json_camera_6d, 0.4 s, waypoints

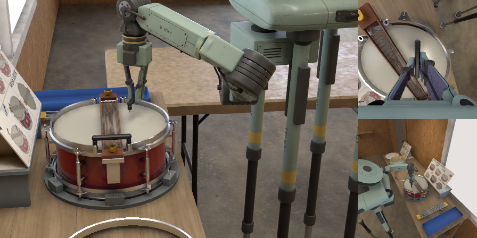R -121 -69 1654, -1 91 41, 95 14 -28, 11. Base. Camera 1658, 1 -91 -41
{"arm": {"position": [-0.121, -0.069, 1.654], "rotation": [0.310, -0.386, 0.869, 0.951, 0.140, -0.277], "gripper": 0.011}, "base": [0.000, 0.000, 0.000]}

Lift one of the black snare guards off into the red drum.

{"arm": {"position": [-0.087, -0.043, 1.626], "rotation": [-0.113, -0.406, 0.907, 0.994, -0.039, 0.106], "gripper": 0.006}, "base": [0.000, 0.000, 0.000]}
